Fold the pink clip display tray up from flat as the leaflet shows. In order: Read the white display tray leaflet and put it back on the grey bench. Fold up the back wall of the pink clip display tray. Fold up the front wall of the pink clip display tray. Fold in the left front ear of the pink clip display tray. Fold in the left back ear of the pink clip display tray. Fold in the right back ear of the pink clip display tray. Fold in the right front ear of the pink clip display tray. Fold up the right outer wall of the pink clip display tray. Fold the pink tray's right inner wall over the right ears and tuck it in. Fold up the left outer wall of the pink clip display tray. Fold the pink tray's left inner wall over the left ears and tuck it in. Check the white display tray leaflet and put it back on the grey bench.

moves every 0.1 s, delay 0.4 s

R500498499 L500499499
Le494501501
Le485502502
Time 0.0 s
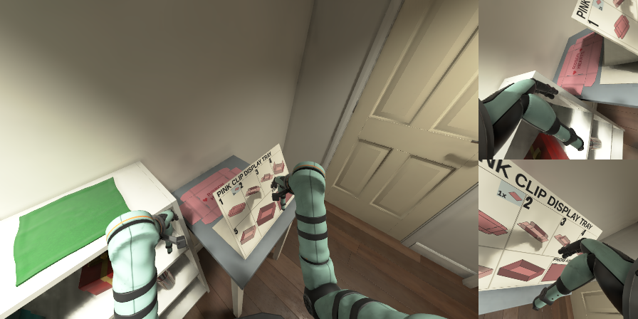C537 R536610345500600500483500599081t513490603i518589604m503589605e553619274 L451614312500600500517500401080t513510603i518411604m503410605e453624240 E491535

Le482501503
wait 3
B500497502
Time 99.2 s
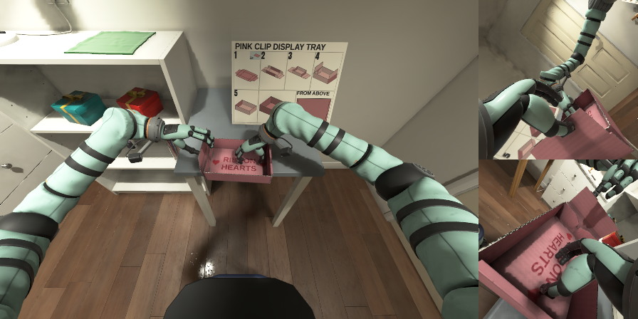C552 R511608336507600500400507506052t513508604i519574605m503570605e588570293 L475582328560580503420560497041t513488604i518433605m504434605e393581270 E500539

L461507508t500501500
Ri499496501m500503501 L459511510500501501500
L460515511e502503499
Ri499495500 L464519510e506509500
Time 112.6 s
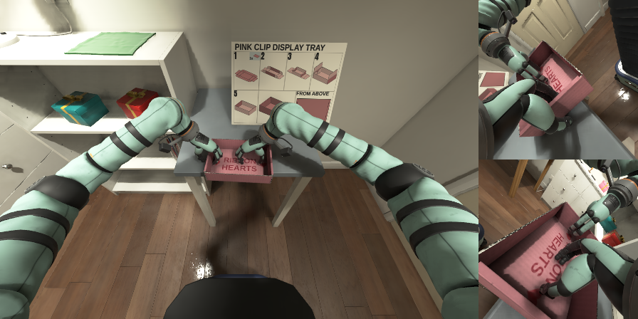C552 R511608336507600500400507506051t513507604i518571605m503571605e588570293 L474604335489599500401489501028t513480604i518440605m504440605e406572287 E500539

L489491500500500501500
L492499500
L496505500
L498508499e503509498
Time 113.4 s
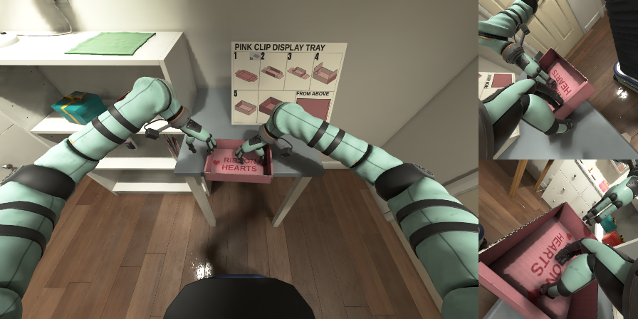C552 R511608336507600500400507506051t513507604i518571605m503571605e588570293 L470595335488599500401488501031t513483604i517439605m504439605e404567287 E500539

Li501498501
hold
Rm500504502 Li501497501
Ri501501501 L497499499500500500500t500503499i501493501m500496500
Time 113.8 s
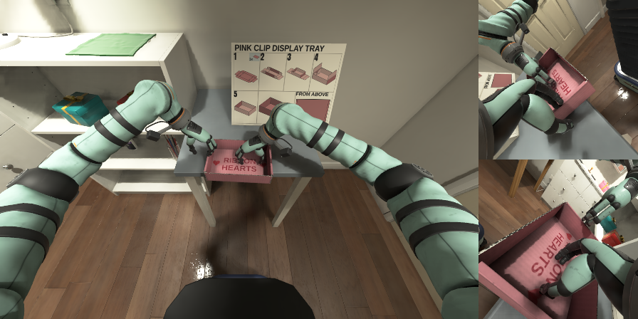C552 R511609336507600500400507506051t513508604i518571605m503571605e587571293 L470596336489599500401489501031t513483605i518440605m504439605e404568288 E500539

L494490499500500499500
L492482496500500497500t500504500i500492501m500496501
Ri500502500 L492480491500498497500i499498500
L492483483500496497500t500503500m500497500
L491486474500494498500
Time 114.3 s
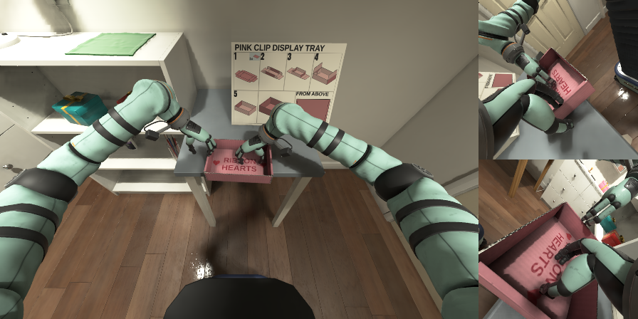C552 R511608336507600500400507506050t513508604i518570606m504570605e588571293 L469594335490599500401490501036t512485604i518435606m504436605e403567287 E500539

R502501500500502498500t500497500i500506500m499509501 L488487466500492498500t500503500i500499500m500497500
R504496501500504499500m499510501 L486486460499490497500
R502494506500507500500m499509500 L486486457499490497500t500503500i500497499m500498500
R496495513500512501500t500499500i500500499m500503499 L487486458499490498500m500498500e473491469
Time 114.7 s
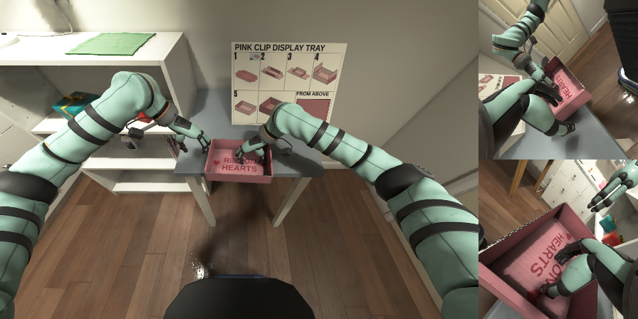C552 R511608336507600500400507506050t513508604i518570606m504570606e588571293 L465586328494600501400494495042t512488604i518433606m504433605e395564282 E500539

R493497518500515501500i500498500m500496499 L489488463499492498500i500498500
R493499522500515501500m500495499 L492491471499494498500
R496499524501513501500m500495500 L495494482499496499500
R499499525501511501500 L499497493
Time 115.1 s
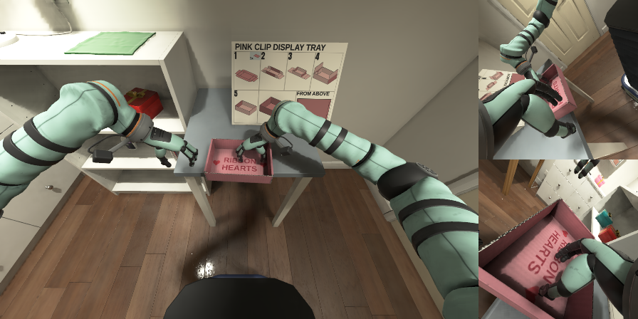C552 R511607339506600499402507517060t513505605i518576606m503579606e588569293 L460581310498600501402498480048t512491604i518431605m504431605e381560267 E500539

R501499526501510500500 L501499498
R501499526501510500500
R501498525501510500500
R501498524501510500500
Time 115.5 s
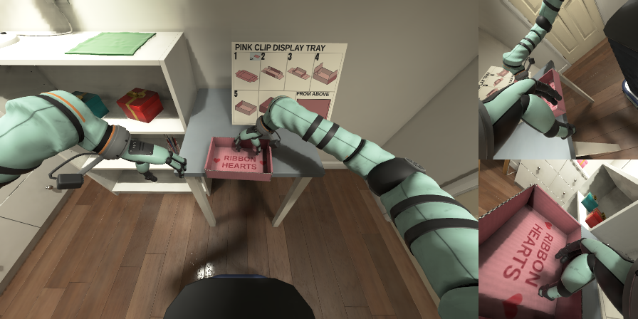C552 R509607350505600497407505537057t513505604i518574606m503574605e582568295 L457578302500600500404500473049t512491604i518429606m504430605e376556260 E500539

R501497522501510500500
R501497517501508500500
R500492506501505500500
R501485494
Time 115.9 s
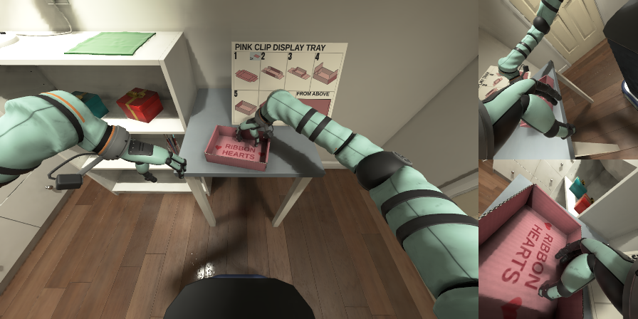C552 R509607361504600497414506550056t513505604i518574606m503573606e575566298 L457578301500600500404500474049t512491604i518429606m504430605e376556260 E500539

R501476488
R500467489
R502460492499502500500
R504457495499506500500
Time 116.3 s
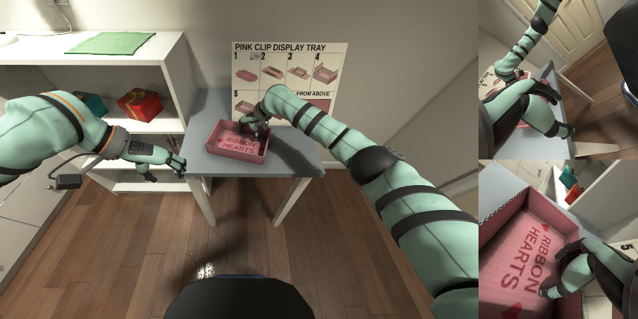C552 R509604365504600497418505557056t513505604i518574606m503573606e574564299 L457578301500600500404500474049t512491604i518429606m504430605e376556260 E500539

R507458499498510500500m500501500
R511461502497514499500
R512463503497517499500
R513464504498518498500
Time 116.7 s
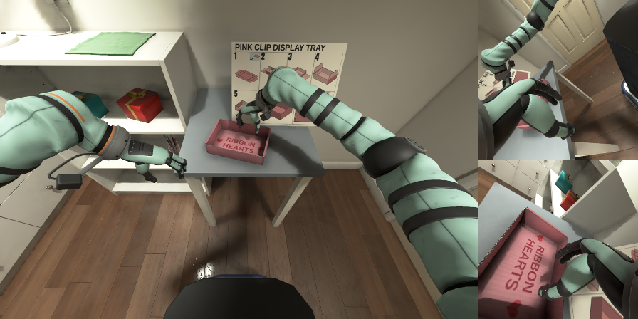C552 R509588362504600497421506561056t513505604i518574606m503573606e578556300 L457578301500600500404500474049t512491604i518429606m504430605e376556260 E500539

R513464504498518498500t500499500i500501500
R513463504497517499500
R512464504497517499500m500501500
R513464504498518498500
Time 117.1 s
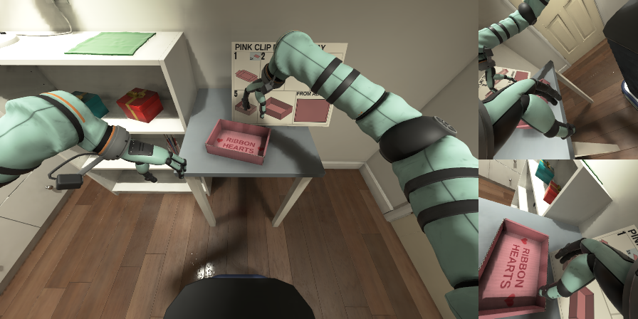C552 R514571363505600492438510578057t513505604i518574606m503574606e579544301 L457578301500600500404500474049t512491604i518429606m504430605e376556260 E500539

R513464504498518498500
R513464504497517499500
R513464503498517499500t500499500i500501500
R513465503498517498500
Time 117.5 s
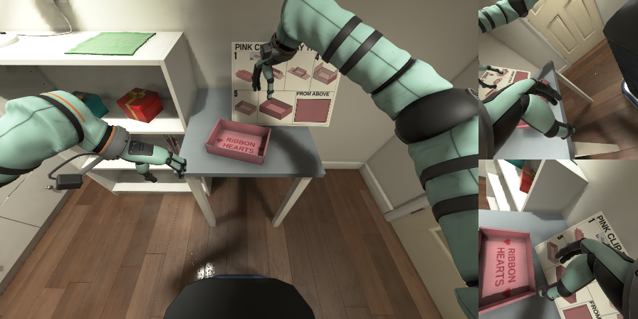C552 R519556366504599486462514591058t513504605i518575606m503575606e577532301 L457578301500600500404500474049t512491604i518429606m504430605e376556260 E500539

R511467503498516498500
R509472503498514498500
R507480501499509499500
R504491499500504500500
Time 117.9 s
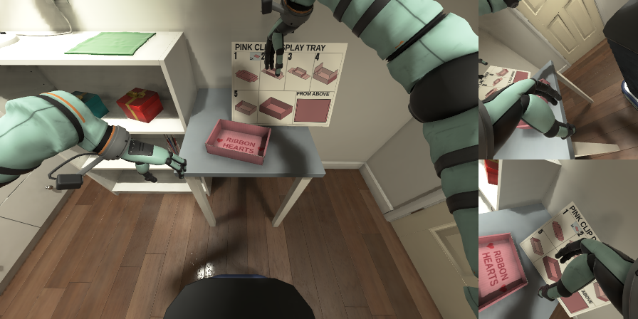C552 R525540368501598481488519597059t513504605i518575606m503575605e571520300 L457578301500600500404500474049t512491604i518429606m504430605e376556260 E500539

hold
hold
hold
R501498498
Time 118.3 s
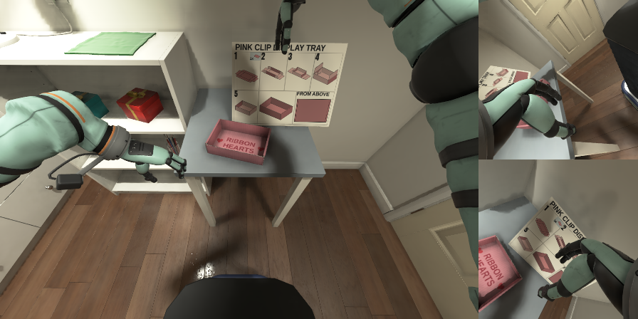C552 R527532369499598479502521598059t513503605i518575606m503575605e566514298 L457578301500600500404500474049t512491604i518429606m504430605e376556260 E500539

hold
L501498498
hold
L501498499
hold
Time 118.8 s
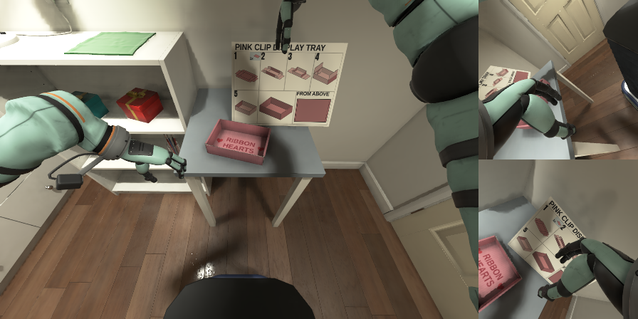C552 R527532369499598479502521598059t513503605i518575606m503575605e565514298 L457578301500600500404500474049t512491604i518429606m504430605e376556260 E500539

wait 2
R501499498 B506498500
B517495500
R502501502500500500500 B528491500
B537488500
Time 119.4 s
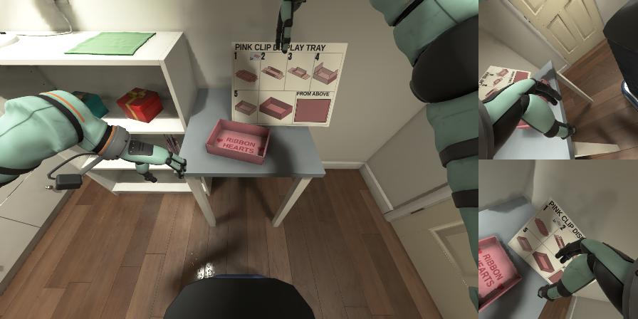C552 R527532369499598479502521598059t513503605i518575606m503575605e565514298 L457578301500600500404500474049t512491604i518429606m504430605e376556260 E500539

B545486500
B551484500
B553483500
B554483500
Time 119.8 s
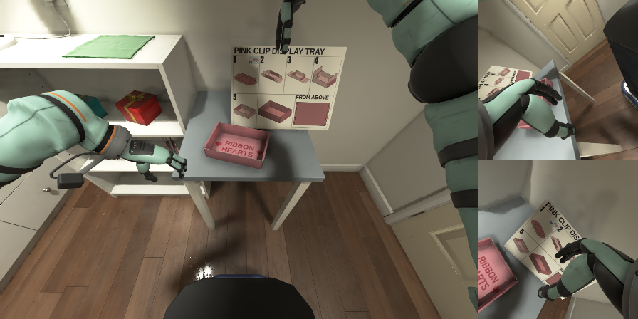C552 R528532370499598480502520598059t513503605i518575606m503575605e566514303 L458578302500600500404500474049t512491604i518429606m504430605e378557265 E500539

B552484500
B547485500
B540487500
B531490500
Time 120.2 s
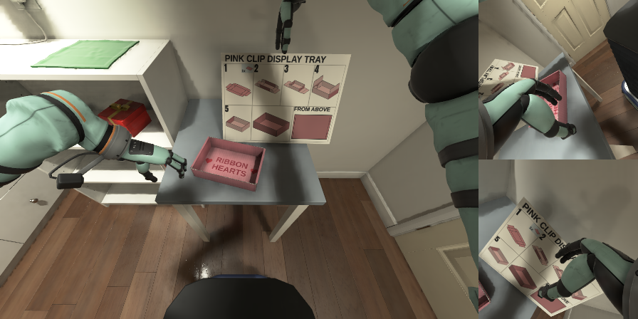C552 R527532369499598479502521598059t513503605i518575606m503575605e566514301 L457578301500600500404500474049t512491604i518429606m504430605e377556263 E500539

B520494499
B508497499
hold
hold
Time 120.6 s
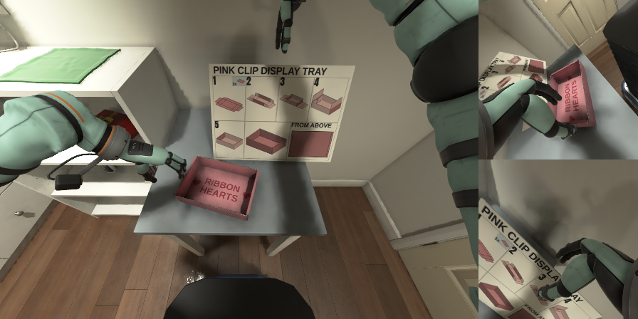C552 R527532369499598479502521598059t513503605i518575606m503575605e566513298 L457578301499600499404499474049t512491604i518429606m504430605e376556260 E500539

hold
hold
hold
hold
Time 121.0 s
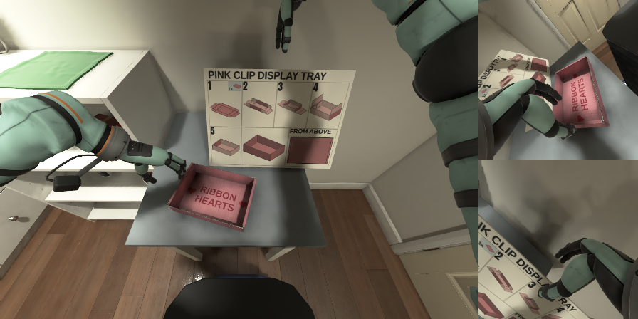C552 R527531368499598480502520598059t513503605i518575606m503575605e566514298 L457578301500600500404500474049t512491604i518429606m504430605e376556260 E500539

hold
hold
hold
R502509499498500500500t500502500m500498500
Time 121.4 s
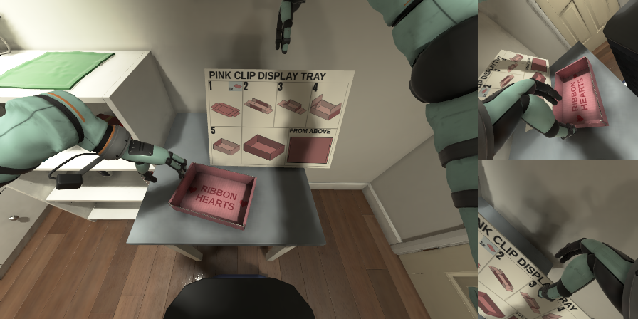C552 R527532369499598479502521598059t513503605i518575606m503575605e565514298 L457578301500600500404500474049t512491604i518429606m504430605e376556260 E500539

R503520499497500500500t500505500i500497500m500495500
R503523498497500500500
R503521497497500500500t500505500i500495500m500495500
R502518495t500504500i500491500m500495500
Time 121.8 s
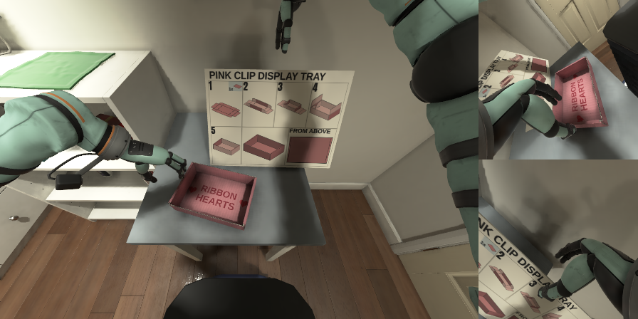C552 R527532369499598479502521598059t513503605i518575606m503575605e566515299 L457578301500600500404500474049t512491604i518429606m504430605e376556260 E500539

R501516494t500504500i500490500m500495500
R501515494t500504500i500496500m500495500
R501513494t500504500i500496500m500495500
R501507496t500504500
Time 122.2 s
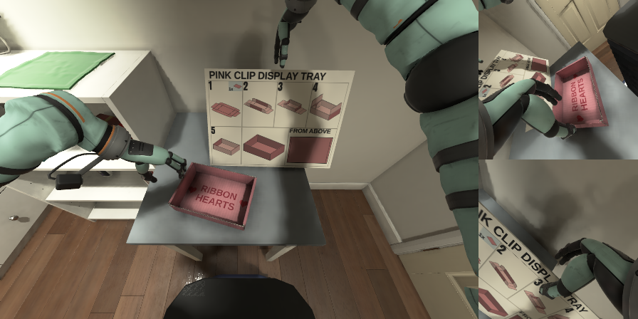C552 R528543369500597474502526597049t513509605i518571606m503569606e569520300 L457578301500600500404500474049t512491604i518429606m504430605e376556260 E500539

Rt500504500
Ri500497499m500498499
Rt500507499i499493499m500496499
R501498498t500504500i500494500m500495500
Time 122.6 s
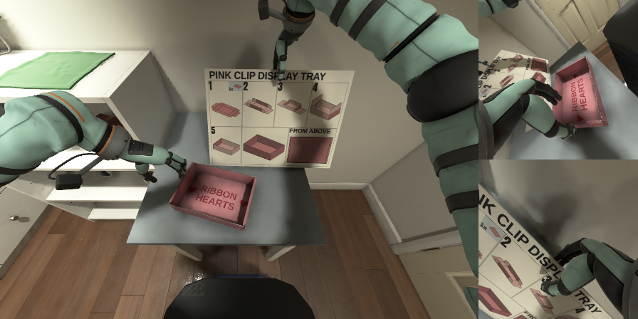C552 R528549367500597475502525597038t513513605i518563606m503563606e573523300 L457578301500600500404500474049t512491604i518429606m504430605e376556260 E500539

Rt500504500
Rt500503500i500496500m500496500
Rt499504500i500494500m500495500
Rt499504500m500495500
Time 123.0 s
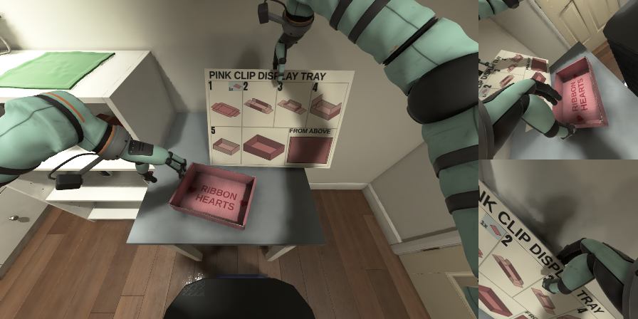C552 R528549367500597474502526597028t513518604i518558605m503560605e573523300 L457578301500600500404500474049t512491604i518429606m504430605e376556260 E500539

Rt500504500i500495500m500495500
Rt500504500i500494500m500495500
Rt500504500i500494500m500495500
Rt500504500i500498500m500495500
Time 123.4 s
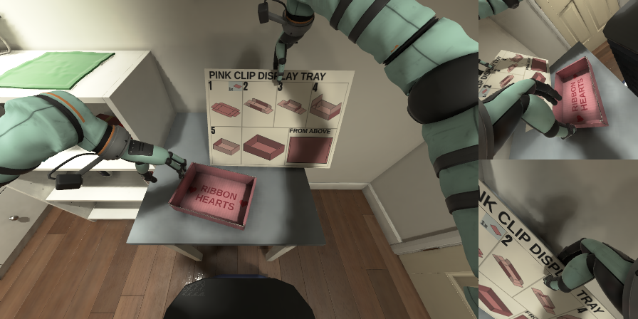C552 R528549367500597474502526597018t513522604i518552606m503554605e573523300 L457578301500600500404500474049t512491604i518429606m504430605e376556260 E500539

Rt500504500i500500499m500495500
Rt500504500m500495500
Rt500504500m500499500
Rt500505500m500501499
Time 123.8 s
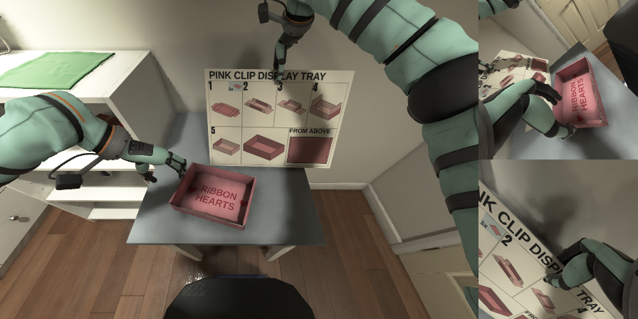C552 R528549367500597474503526597008t513527604i518547606m503548605e573523300 L457578301500600500404500474049t512491604i518429606m504430605e376556260 E500539

Rt500505500
Rt500505500
Rt500503498i499498499m501496499
Rt501508497i499493498m501493498
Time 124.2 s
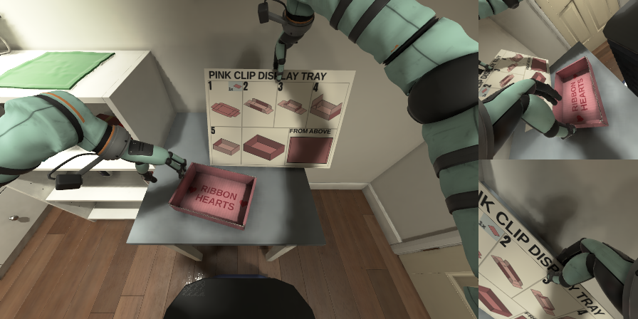C552 R528549367500597474502526597003t513531604i518548605m503546606e573523300 L457578301500600500404500474049t512491604i518429606m504430605e376556260 E500539

Rt501513494i499489496m501491497
Rt502514494
Rt502515494
R501498498
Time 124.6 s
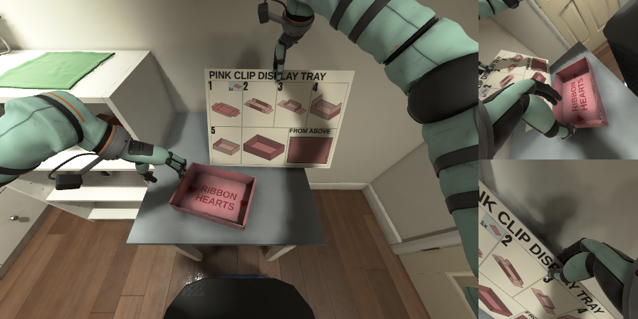C552 R528549367500597474502526597001t513534604i518548605m503547606e573523300 L457578301500600500404500474049t512491604i518429606m504430605e376556260 E500539

R502498497
hold
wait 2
R501492490502500500500
R500486481504500500500
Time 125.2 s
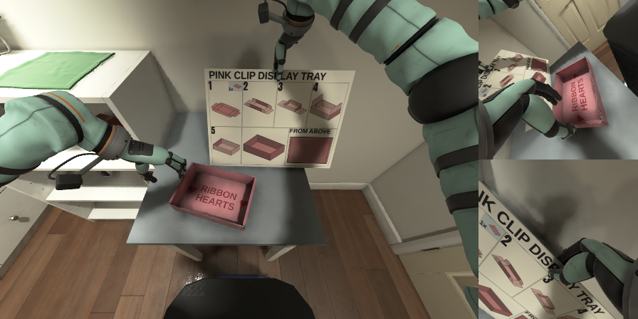C552 R528549366500597474502526597000t513535604i517546605m504546606e574523300 L457578301500600500404500474049t512491604i518429606m504430605e376556260 E500539

R501484477504500500500
R502482478504500500500
R504481482504500500500
R508480486504500500500 L502499499
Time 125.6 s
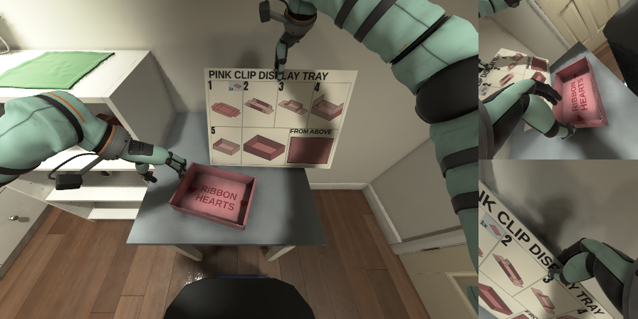C552 R528547363500597477502523597000t513535604i517546605m504546606e578522298 L457578301500600500404500474049t512491604i518429606m504430605e376556260 E500539

R515478491505500500500 L510504501500502501500
R522477495505499500500 L519510502500504501500
R528482496 L527514504500505502500
R532489495501500500500 L531516505500506502500
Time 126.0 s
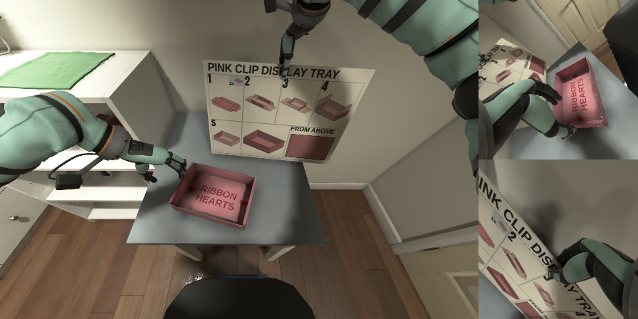C552 R530540355500599484503516599000t514535604i517546605m504545606e585518295 L458578301500600500404500474049t512491604i518429606m504430605e376556260 E500539

R536495495 L531517505500506502500
R540497494 L527517505501506502500
R541497493 L520519505501504501500
R540497493 L513521504500502500500
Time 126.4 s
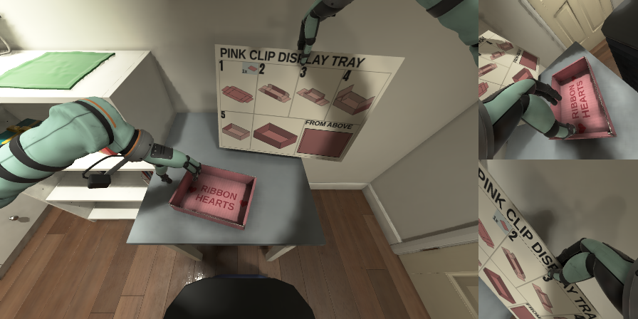C552 R541533354500599489502511599000t514535604i517546605m504545606e594516291 L468585303497600499402497481049t512491604i518429606m504430605e384562271 E500539

R539497493 L506523504e510522499
R538497493t500514494 L502524504e508523495
R532497495 L501523505501500500500
R523497496 L501521505
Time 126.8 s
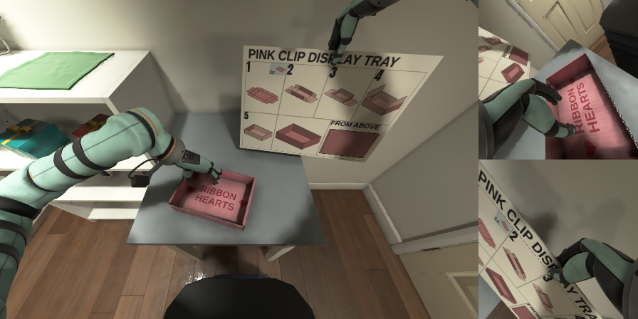C552 R559533352500599490502510599000t514535604i517546605m504544606e605518284 L477594306495600499401495488049t512491604i518429606m504430605e392569277 E500539

R512498497 L502514508
L502506510
L501501506
L500499501
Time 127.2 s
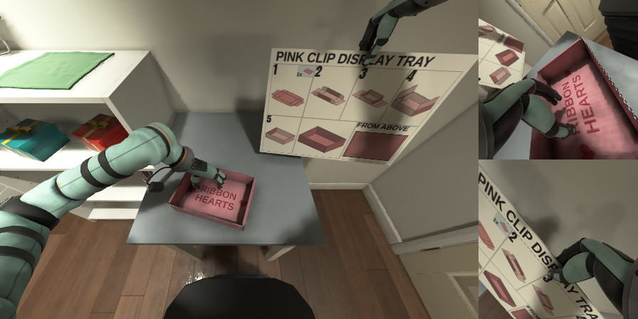C552 R573533350500599489502511599000t514535604i517546605m504544606e612520278 L478605309495600499401495488049t512491604i518429606m504430605e395577275 E500539

R499497498
hold
hold
hold
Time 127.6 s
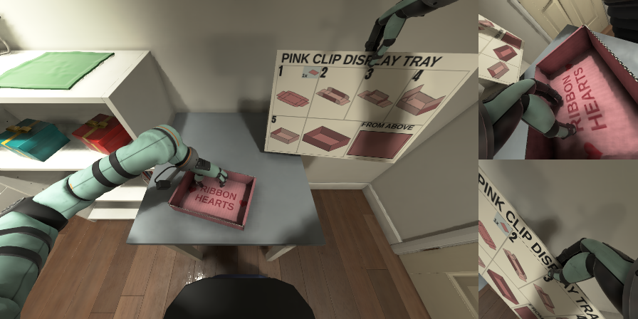C552 R574533350500599489502511599000t514535604i517546605m504544606e613520277 L479607312495600499401495488049t512491604i518429606m504430605e397579275 E500539

R498498499 L499499499
hold
hold
L499498499
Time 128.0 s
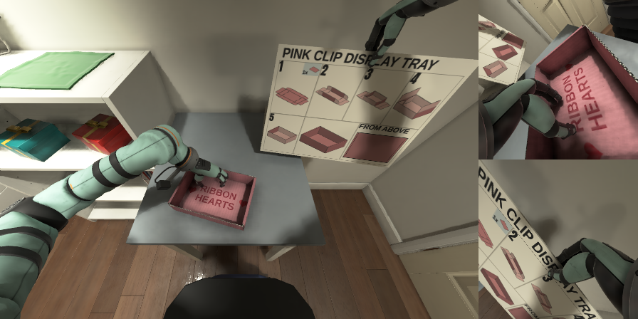C552 R574533350500599489502511599000t514535604i517546605m504545606e613520277 L479607312495600499401495488049t512491604i518429606m504430605e397579276 E500539

hold
hold
R499497487 L499499510500499500500
R498497474 L499499521500497500500
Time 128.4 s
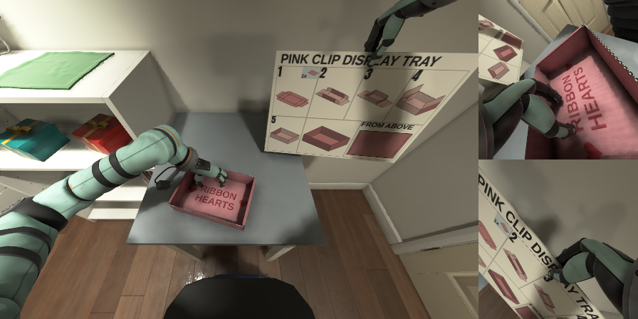C552 R574533350500599489502511599000t514535604i517546605m504544606e613520277 L479607312495600499401495488049t512491604i518429606m504430605e397579275 E500539

R499497466500499500500 L499498526500496500500
R499497462 L499498527501496500500
R499498461 L498498527501496500500
R498498461500499500500 L498498528501496500500
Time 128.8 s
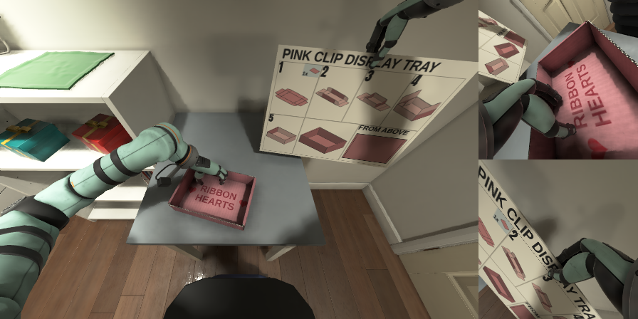C552 R574533345500599490502510599000t514535604i517546605m504545606e616519274 L478607317495600499401495486049t512491604i518429606m504430605e398578277 E500539

R498497461 L498498528501496500500
R498497461499499501500t499514494i500492497m500494496 L498499528501496500500e516500510
R498497461 L498498528501496500500e517500510
R499497462499499500500 L499498528501495500500
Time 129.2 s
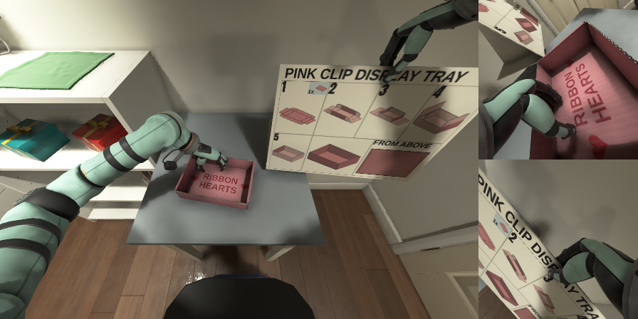C552 R573533328501600491500509600000t514535604i517546605m504544606e623518262 L478607330495600499402495480049t512491604i518429606m504430605e403577282 E500539

R499497467 L499498528501495500500
R498497474499499500500 L498498528501496500500
R498497485 L498499528501496500500
L498499528501496500500
